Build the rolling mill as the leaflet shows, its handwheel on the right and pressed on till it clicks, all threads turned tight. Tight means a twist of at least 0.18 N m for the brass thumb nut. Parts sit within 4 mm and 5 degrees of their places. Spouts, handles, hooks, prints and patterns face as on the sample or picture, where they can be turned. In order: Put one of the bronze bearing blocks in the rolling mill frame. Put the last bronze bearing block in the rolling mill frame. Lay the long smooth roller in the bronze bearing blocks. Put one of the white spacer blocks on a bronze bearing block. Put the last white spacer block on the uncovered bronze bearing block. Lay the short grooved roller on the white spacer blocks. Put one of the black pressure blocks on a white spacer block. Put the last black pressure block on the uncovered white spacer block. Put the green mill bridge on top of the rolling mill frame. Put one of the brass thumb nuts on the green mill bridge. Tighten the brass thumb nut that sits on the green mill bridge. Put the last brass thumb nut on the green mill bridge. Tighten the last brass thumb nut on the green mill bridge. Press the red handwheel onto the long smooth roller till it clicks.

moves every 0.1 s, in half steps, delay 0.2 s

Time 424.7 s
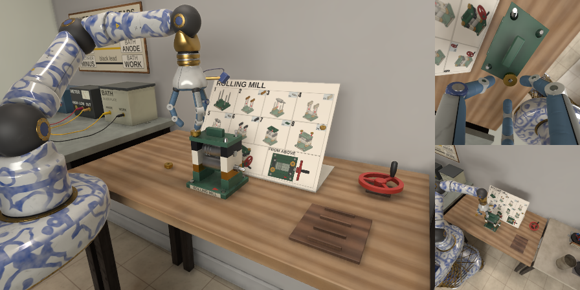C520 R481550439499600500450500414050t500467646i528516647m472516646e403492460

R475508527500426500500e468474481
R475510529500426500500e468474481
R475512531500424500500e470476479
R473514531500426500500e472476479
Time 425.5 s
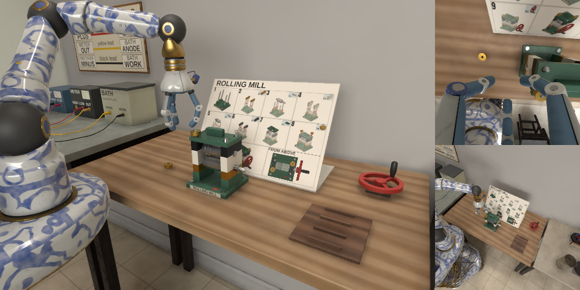C520 R470554450500600499555500417050t500467646i528517647m472517646e390482452

R477518526500426502500e491478474
R478520524500424500500e493478474
R478522524502424500500e495478474
R478522522502426500500e502480476
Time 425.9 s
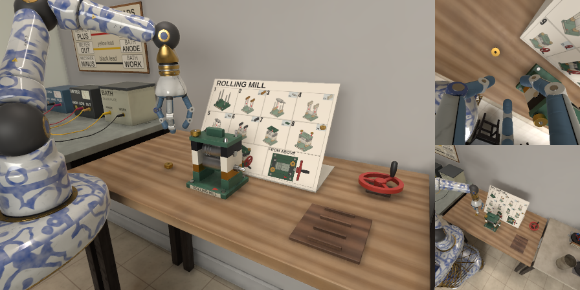C520 R465558456500600499591500458050t500467646i528517647m472517646e387477447

R482522520500428500500
R484526518500426500500
R484528516500424500500
R486528514500426500500e514488486
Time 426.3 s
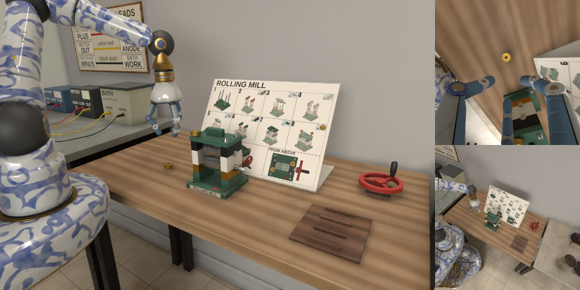C520 R460563461500600500599500512050t500467646i528517647m472517646e386473442

R486530514500426500500e516492490
R490532512500426500500e520492492
R492534508500426500500e522492494
R494536506500426500500e524494496
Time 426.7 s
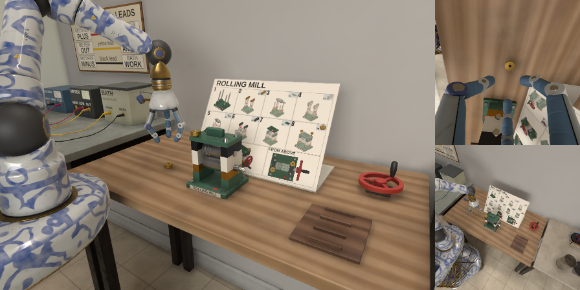C520 R457569465500600500578500562050t500467646i528517647m472517646e390470438

R494538506500426500500e524498498
R496540504500432500500e524502502
R498540500500444500500e522504508
R500538500500462500500
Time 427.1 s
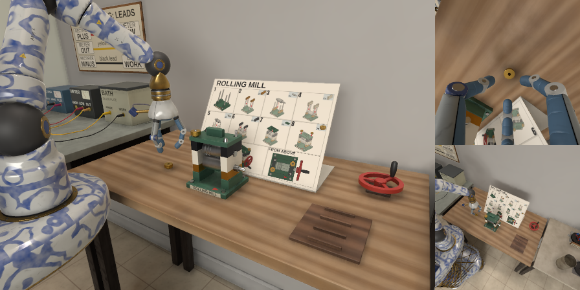C520 R456577466500600500534500594050t500467646i528517647m472517646e395469438

R500532500
R500522500
hold
hold
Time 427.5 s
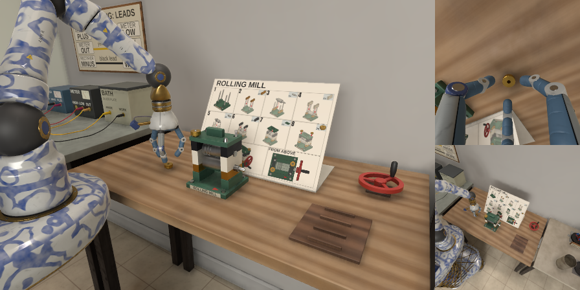C520 R455585467500600499505501600050t500467646i528517647m472517646e399471440

hold
hold
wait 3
R500514502
R500528506502498500500
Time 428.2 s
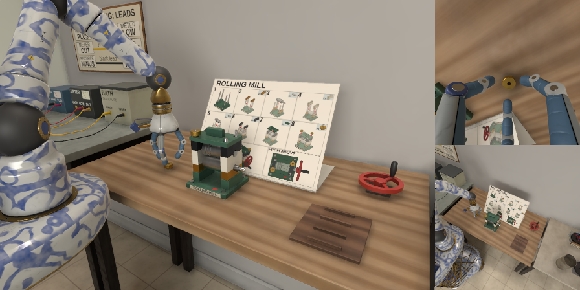C520 R455586466500600500506500600050t500467646i528517647m472517646e399471441

R500530504
R500524500
R500514500
R500506500
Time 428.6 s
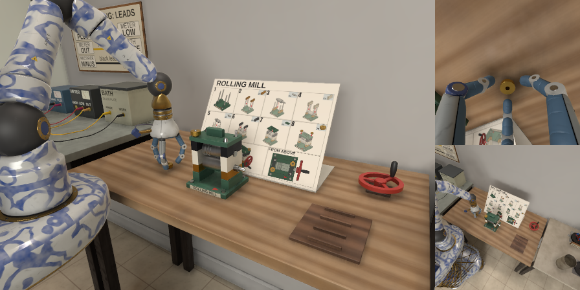C520 R455591467500600500505500600050t500467646i528517647m472517646e401473443

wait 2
Rt500502500i498499500m501499500
Rt500508500i493496500m506496500
Rt500511500i490494500m509494500
Rt500511500i490494500m510494500
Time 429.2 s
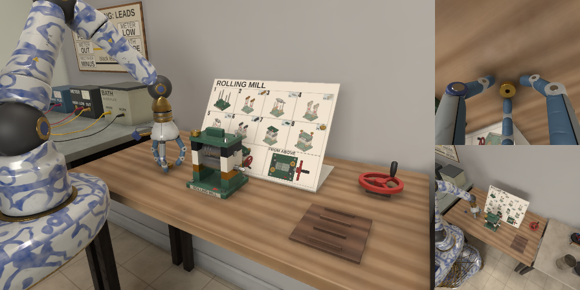C520 R455593467500600501505499600049t500467646i528516647m472516646e402474444

Rt500510500i491495500m510495500
Rt500503499i496497498m504498499
Rt500507497i490494495m509495496
Rt500511494i485491491m514492491
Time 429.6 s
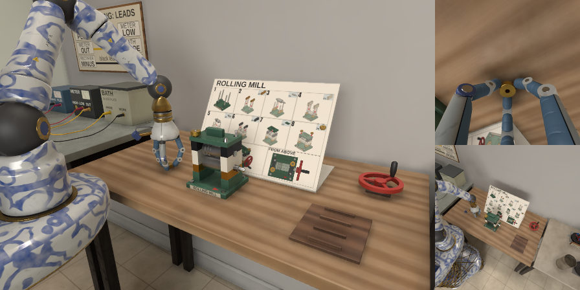C520 R455593467500600501505499600025t500480647i518510647m482510647e402474444

Rt500512495i485492492m515491492
hold
Rt500511495m513492493
hold
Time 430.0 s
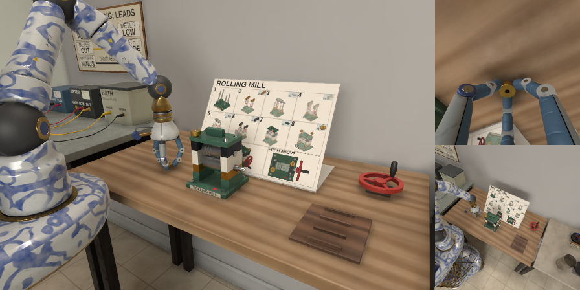C520 R455593467500600501505499600022t500481646i516509646m483509645e402474444

hold
R500482500
R500462500
R500430500e475476468
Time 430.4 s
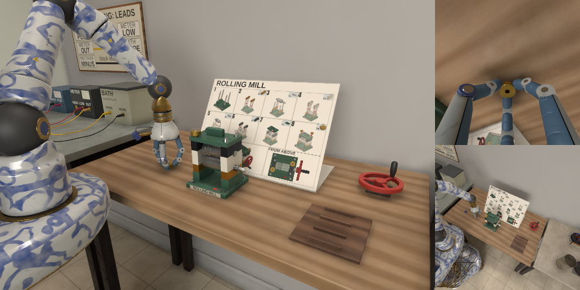C520 R455593467500600501505499600022t500481646i516509646m483509645e402474444

R502406500
R508394496498502500500
R520390490
R536396479498504500500
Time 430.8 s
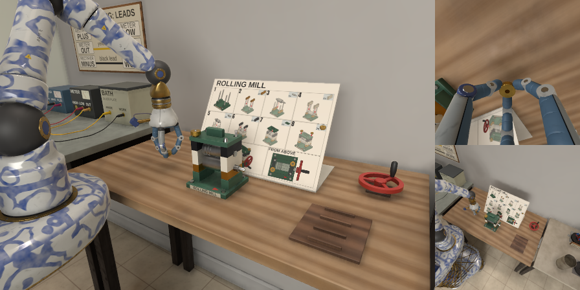C520 R455579467500600501505499600022t500481646i516510646m483509645e397468437

R551406467e511482464
R569424455500502498500e522492482
R581444448498502498500
R591458442498504498500
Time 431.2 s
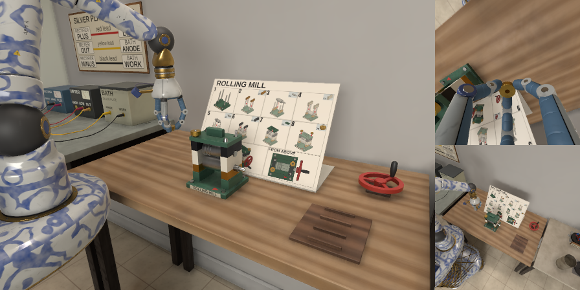C520 R463557463501600500507500600022t500481646i516510646m483509645e397462426

R595470442
R595476440
R597478440498502498500e560522521
R595480438e564526521
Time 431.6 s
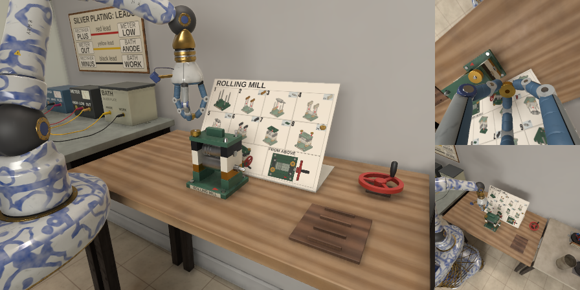C520 R481548451501600500509500600022t500481646i516510646m483509645e406463426

R593488440500504498500e568528515
R583504446500504496500
R565522459
R538528477
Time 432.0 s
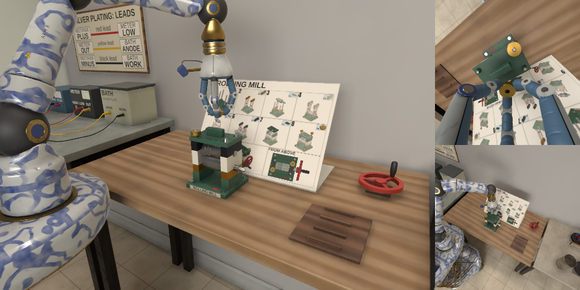C520 R501544439502600499511501599022t500481646i516510646m483509645e421469430

R512526492i487491493
R500514500
R498506500
hold
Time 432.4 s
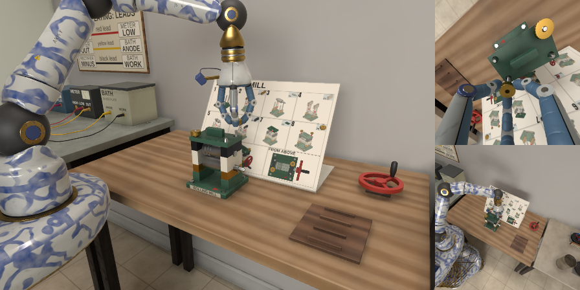C520 R511549433503600499512501599022t500481646i516509646m483509645e429472431

hold
hold
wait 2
R500504502502502500500
R500510504504502498500
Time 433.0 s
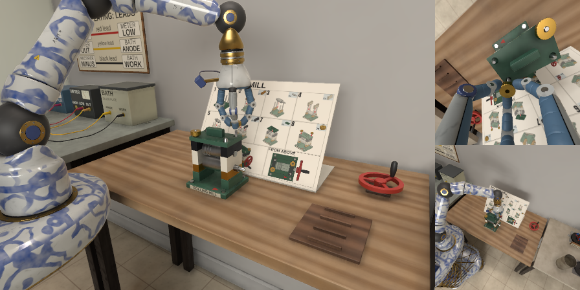C520 R510550433503600499512501599022t500481646i517509646m483509645e429472431

R500516502
R498518502
R498518500
R500516500500502500500
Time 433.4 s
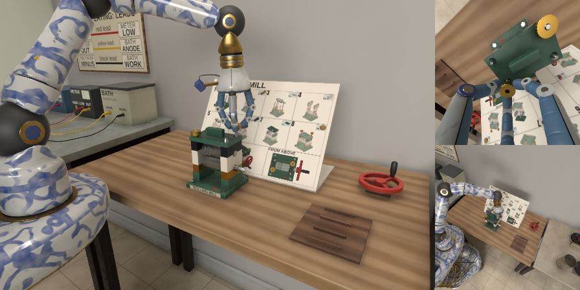C520 R510552433504600500513499599022t500481646i517509646m483509645e429472431

R500510500500514500500
R500504500500532500500e498510516
R498500500500556500500
R500500500500574500500
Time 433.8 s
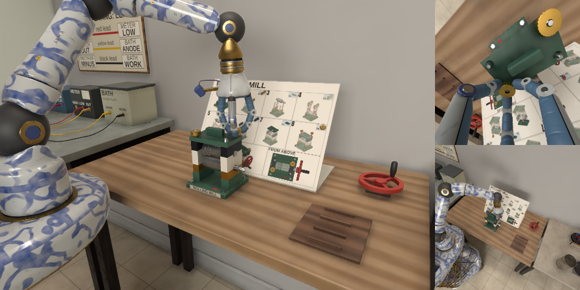C520 R510555433504600500520499598022t500481646i516509646m483510646e429473432

R500500500500584500500e499522532
R500500500500580500500
R500500500500552498500
hold
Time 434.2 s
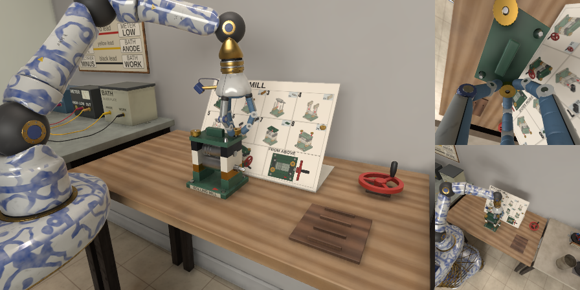C520 R510555433503600498567499574022t500481646i516509646m483510646e429477438

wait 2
Rt500506498i493496497m507495497
Rt500501500i499500500m501500500
Rt500499500i501500500m499500500
Rt500498500i501500500m499501500
Rt500498500i502501500m498501500
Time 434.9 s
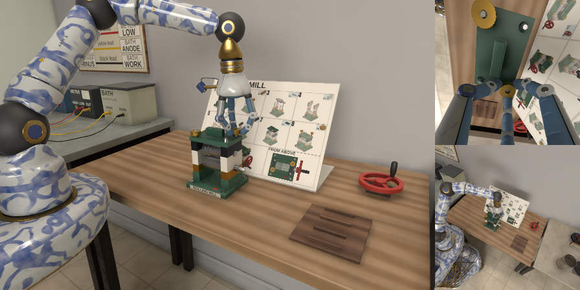C520 R510555433504600497577499563025t500480646i518510646m482511646e428478440

Rt500497500i502501500
Rt500497500i503502500m497501500
Rt500497500i503502500
Rt500497500i503502500m498501500
Rm498501500
R500492500500500502500
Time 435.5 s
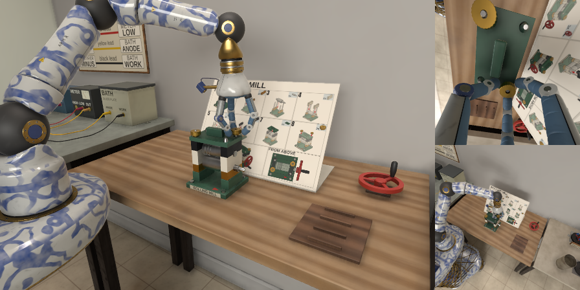C520 R510555433504600497577499563033t500476646i521512646m479512646e428478440

R502482500502500504500
R502476500504500506500
R502476500504500506500
R502480500502500504500
